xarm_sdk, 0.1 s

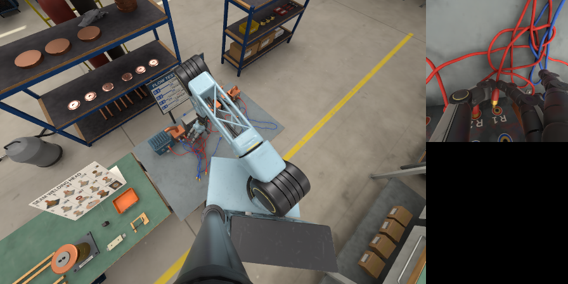R 521 382 56, -13 19 -97, -71 67 23, 0, tips 0 -13 177, 30 94 177, 0 8 178, -30 94 176. Base. Head 5 68. Camera -3 209 1182, 38 4 -92, 10 -100 0
arm.set_servo_cartesian([520.8, 382.2, 56.3, 166.7, 2.6, -134.2])
arm.set_gripper_position(0)
arm.move_thumb(0.0, -13.2, 176.9)
arm.move_index(30.3, 94.2, 176.8)
arm.move_middle(0.0, 7.8, 178.4)
arm.move_ring(-30.3, 94.0, 176.3)
base.move(0.0, 0.0, 0.0)
head.move(5.5, 67.5)

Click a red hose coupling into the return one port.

arm.set_servo_cartesian([520.2, 387.4, 52.1, 166.7, 2.6, -128.7])
arm.move_thumb(0.0, -0.8, 171.7)
arm.move_index(30.3, 94.1, 177.0)
arm.move_middle(0.0, -8.7, 171.0)
arm.move_ring(-30.3, 94.3, 176.2)
base.move(0.2, 0.0, 0.0)
head.move(5.3, 67.5)
